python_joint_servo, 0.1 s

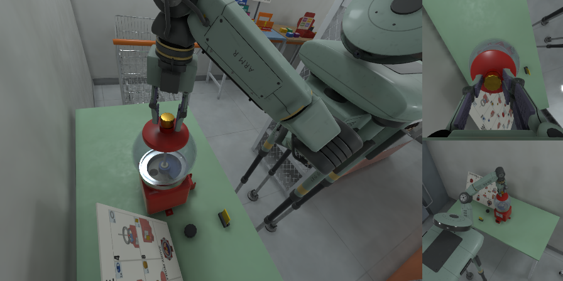R joints -44 124 69 75 60 114 68, 711 -29 1165, 3 -2 -100, -92 38 -4, 39. Torso joints 606. Base. Camera 813 292 1462, -42 -56 -72, -89 40 21
arm.servo_j([-0.765, 2.166, 1.197, 1.307, 1.040, 1.989, 1.183])
arm.gripper.move(0.039)
torso.move(0.606)
base.move(0.000, 0.000, 0.000)

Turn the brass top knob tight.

arm.servo_j([-0.766, 2.169, 1.203, 1.308, 1.035, 1.985, 0.661])
torso.move(0.607)
